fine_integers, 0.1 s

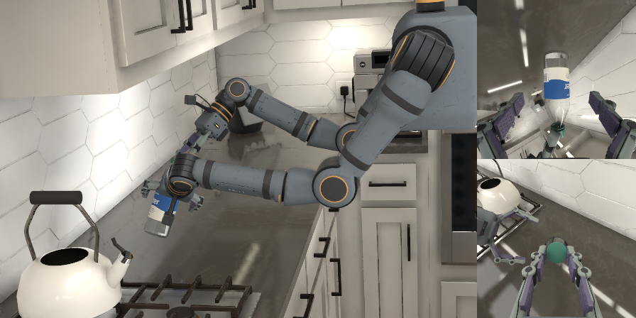R 673 -64 212, 58 49 -65, 60 -79 -6, 34. L 681 38 135, 47 -71 -53, 87 28 40, 106. Camera 90 1671 678, 23 -94 -25, -97 -22 -8
67254,-6416,21196,-24671,-7898,-11083,3372,68061,3804,13539,14449,15861,-2890,10600

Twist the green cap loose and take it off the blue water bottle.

67240,-6424,21255,-24631,-7883,-11137,1990,68031,3815,13553,14452,15857,-2893,10600
